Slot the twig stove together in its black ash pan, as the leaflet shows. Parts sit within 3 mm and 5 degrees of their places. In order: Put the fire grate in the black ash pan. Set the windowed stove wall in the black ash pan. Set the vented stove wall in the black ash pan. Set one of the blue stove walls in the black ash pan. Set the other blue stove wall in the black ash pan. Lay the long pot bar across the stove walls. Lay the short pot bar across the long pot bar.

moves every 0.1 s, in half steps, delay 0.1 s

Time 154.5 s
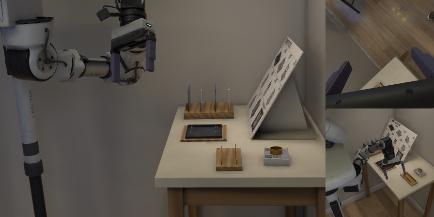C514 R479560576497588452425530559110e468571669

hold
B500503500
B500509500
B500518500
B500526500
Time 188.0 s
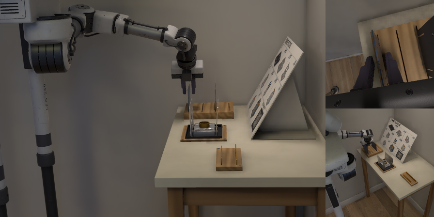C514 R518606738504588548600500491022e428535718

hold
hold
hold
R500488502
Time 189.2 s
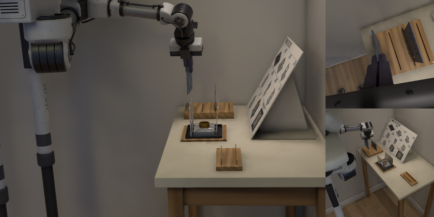C514 R519583731511588547597500478002e424523715

R511476409500552500500
R511486409500554500500
R512492406500554500500
R510496405498554500500e497508503
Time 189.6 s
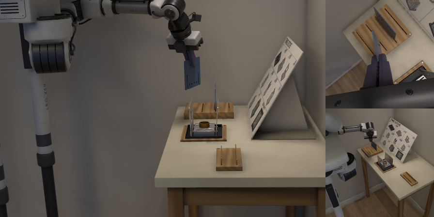C514 R522577712527587540582500443002e420526716

R511498407498554500500e499508502
R509496407500554500500e505512503
R508498405500554500500e511516503
R510496405500554500500e519512502
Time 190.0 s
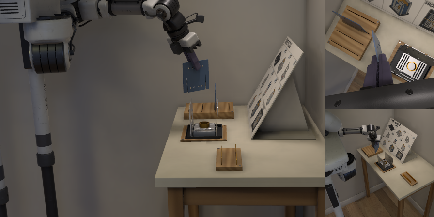C514 R524577692540588526554501416002e420528716

R510498403498554500500e523516503
R508498404498554500500e527516502
R506500404500552500500e535516500
R505506417500544500500e535516500
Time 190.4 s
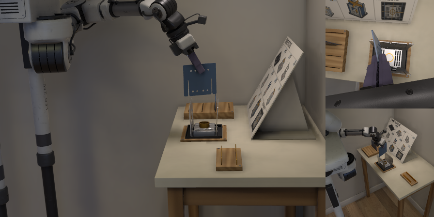C514 R527576671547588508516500401002e425531717

R502518442500530500500
R501520469500516500500
hold
R500502498
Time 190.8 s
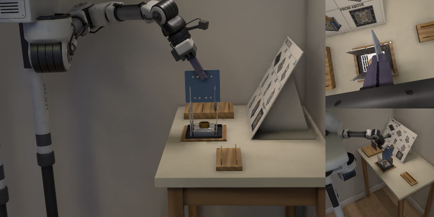C514 R528579658548588497492501400002e431534717

R500500500
hold
R500500498498500500500
R499502496
R499506496
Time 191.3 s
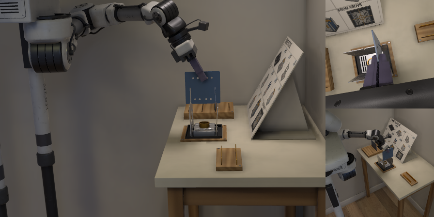C514 R528580657547588496492500400002e431534717

R500512498
R500516498
R500516500
R504522499499500504500
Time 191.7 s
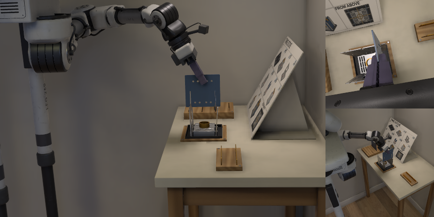C514 R528583657547588496492500400002e431535717

R508536498500500510500
R512542499501500514500
R512540499501500514500e535500492
R508532498
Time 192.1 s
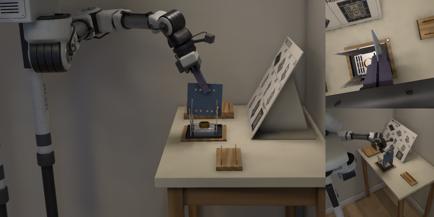C514 R530590657541591496492499400002e436538717

R504520499501500504500
R500512500
R496506501
R494504499
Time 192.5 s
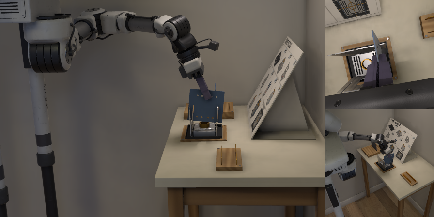C514 R531594657538593497492500400002e439538716

R494502499
R496502501500500498500
R496502501499500496500
R496504501499500494500
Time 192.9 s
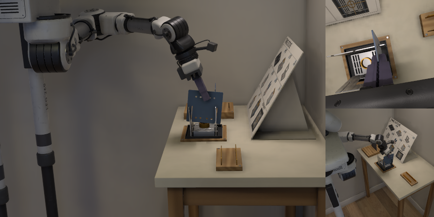C514 R530595657539592496492500400002e438539717

R494506501498500490500
R492508500499500488500
R494508499499500488500
R496514499
